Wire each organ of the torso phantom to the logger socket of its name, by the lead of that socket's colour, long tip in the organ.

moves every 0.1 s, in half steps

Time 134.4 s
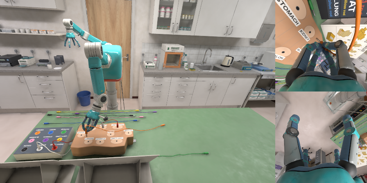C528 R328556601500600500509500400126t500427623i572500623m500572623r428500623e343534662 L429648393470580448552468421002t500513620i506500623m500498622r486500621e437536437

L502536501
L500518500
L500506500
L502500501
hold
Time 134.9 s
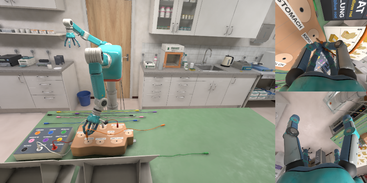C528 R328556601500600500509500400126t500427623i572500623m500572623r428500623e343534662 L429656393470580448552467421002t500513620i506500623m500498621r486500621e438541434

hold
hold
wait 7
L504506498501500498500
L507512498504500498500
L506514499
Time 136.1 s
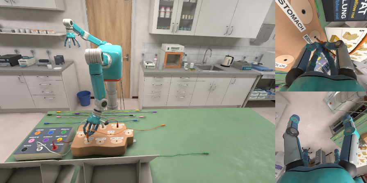C528 R328556601500600500509500400126t500427623i572500623m500572623r428500623e343534662 L430658393471581449552468420002t500513620i506500623m500498621r486500621e438542434

L503510500
L498508499
L496506499
L496504499
L498504499
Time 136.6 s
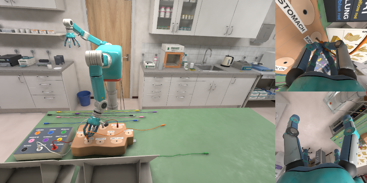C528 R328556601500600500509500400126t500427623i572500623m500572623r428500623e343534662 L430660393471581449552469420002t500514620i506500623m500498621r486500621e438545433

L500506500
L500506500
hold
L500500500
hold
hold
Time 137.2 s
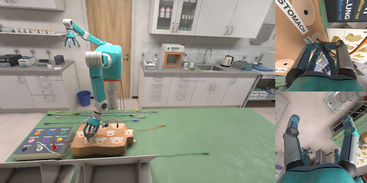C528 R328556601500600500509500400126t500427623i572500623m500572623r428500623e343534662 L430661393471581449551468420002t500514620i506500623m500498621r486500621e438546433

L500506500
L502516501
L503520500t500479486i465500466m500533467r532500474
L501520498t500477483i463500460m500536460r535500468
L502522501t500474480i461500454m500538454r538500463
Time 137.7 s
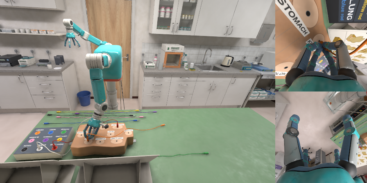C528 R328556601500600500509500400126t500427623i572500623m500572623r428500623e343534662 L430664393470581449551468420002t500514620i506500622m500498621r486500621e439549432

L502524501t500473478i460500451m500539451r539500460
L503526503
L503524503
L503524503
L503524503504500498500
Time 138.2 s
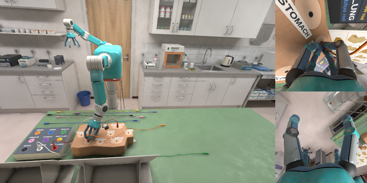C528 R328556602500600500509500400126t500427623i572500623m500572623r428500623e343534662 L430667393470580447552467421002t500514620i506500622m500498621r486500621e439552431

hold
hold
L503510503t500473479i460500453m500538453r538500462
L502500501t500479486i468500468m500530469r531500474
L500498503t500493498i491500491m500506492r513500493
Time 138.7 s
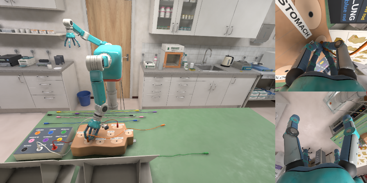C528 R328556601500600500509500400126t500427623i572500623m500572623r428500623e343534662 L430667393470580448551468420002t500514620i506500622m500498621r486500621e439551431

L500498503t500505503i511500500m500485501r496500501
Lt500506503i513500501m500482502r493500502
L500498500t500506503m500482505r493500502
hold
L501494498t500503501r498500500
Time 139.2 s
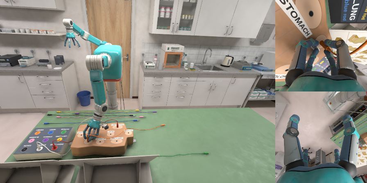C528 R328556601500600500509500400126t500427623i572500623m500572623r428500623e343534662 L429666393471581449551468420027t500521624i518500622m500481623r479500624e439551431

L505486504t500500499i503500501r501500500
L508476512t500499499
L512458520r501500500
L516440524t500499500
L520416529502502491500
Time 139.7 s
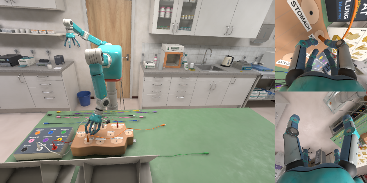C528 R328556601500600500509500400126t500427623i572500623m500572623r428500623e343534662 L432656398471581449551468420027t500520623i520500623m500480623r480500623e438542434

L529402534506506484500
L555420543508508478500
L584452552511510475500
L603482552512512471500e498480514
L607500550514512468500
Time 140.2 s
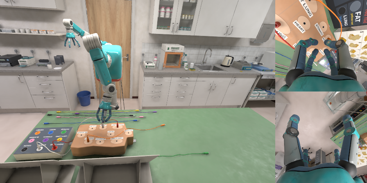C528 R328556601500600500509500400126t500427623i572500623m500572623r428500623e343534662 L453641411488590459535465413026t500520623i520500623m500480623r480500623e435525443

L607508550518514466500
L607510550520516464500
L606512547520516464500
L606514547522516464500
L605514549525516464500
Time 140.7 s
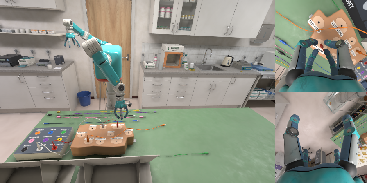C528 R328556601500600500509500400126t500427623i572500623m500572623r428500623e343534662 L479644423512596475514474404026t500520623i520500623m500480623r480500623e435530440

L604514548527518465500
L604514548528518466500
L604512548530516468500
L605512546531516469500
L606514547532516472500
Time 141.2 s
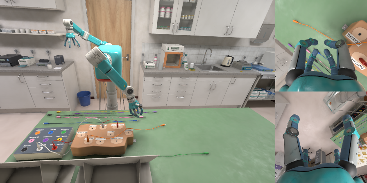C528 R328556601500600500509500400126t500427623i572500623m500572623r428500623e343534662 L512648439542591500492504400026t500520623i520500623m500480623r480500623e441543434

L605514549533514473500
L605514549532514474500
L608514549532512477500
L608516549531510479500
L608520549529510480500
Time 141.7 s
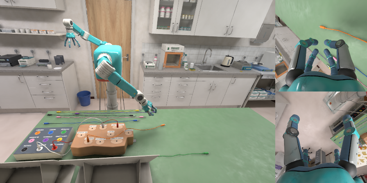C528 R328556601500600500509500400126t500427623i572500623m500572623r428500623e343534662 L541652453561576520485536408026t500520623i520500623m500480623r480500623e453561432

L606528547527508483500
L593538541523506485500
L572548532519504490500
L540548518512502495500
L515540507505502497500
